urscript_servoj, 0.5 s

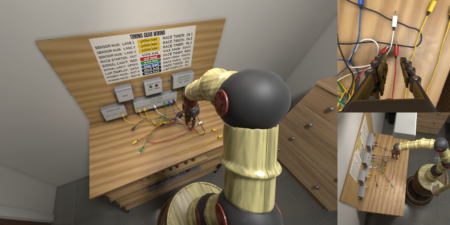R joints 16 -4 33 104 -12 42 67, 489 -168 89, 6 -17 -98, -96 -28 -1, 29. Torso joints 66. Base. Head -22 48. Camera 47 161 777, 62 -25 -74, -37 -93 0
servoj([0.2714, -0.0776, 0.5832, 1.8178, -0.2172, 0.7290, 1.1715])
rq_move(200)
set_torso([0.066])
set_base([0.000, 0.000, 0.0000])
set_head([-0.3785, 0.8349])

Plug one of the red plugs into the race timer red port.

servoj([0.2760, -0.0698, 0.6046, 1.8261, -0.2403, 0.7063, 1.2493])
set_base([0.000, 0.000, 0.0002])
set_head([-0.3756, 0.8352])
